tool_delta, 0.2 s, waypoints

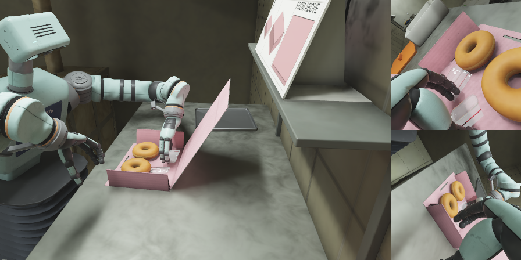R -239 359 541, 34 94 -4, 19 -3 98, 68, tips 12 -1 104, 18 80 105, 3 79 105. L -86 453 774, 0 100 0, 13 0 99, 53, tips 12 -7 104, 18 -72 105, 4 -73 105. Base. Camera 1327, 0 43 90, 100 0 0

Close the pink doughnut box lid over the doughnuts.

R500500500500500500499t500500500i500500500m500500500 L500506484500500500501t500501500i500500500m500500500 B500500500
